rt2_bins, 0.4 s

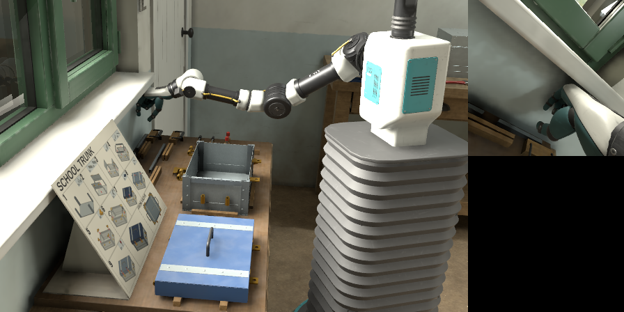R 667 -560 138, 36 -15 -92, 85 -35 39, 15, tips 15 26 125, 15 68 126, 6 44 75, -10 40 66, -22 39 60. Base. Camera 881 1324 765, -26 -89 -38, -96 27 4

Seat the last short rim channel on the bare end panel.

0 132 126 144 127 120 128 217 128 128 128 128 128 128 128 128 128 128 128 128 128 128 128 128 128 128
